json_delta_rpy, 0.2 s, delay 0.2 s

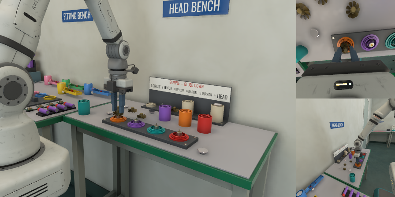R 476 44 57, -1 0 -100, 0 -100 0, 26. Camera -137 -569 315, 77 59 -24, 61 -79 2

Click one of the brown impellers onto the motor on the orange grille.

{"arm": {"position": {"x": 16.7, "y": 17.4, "z": 7.2}}}
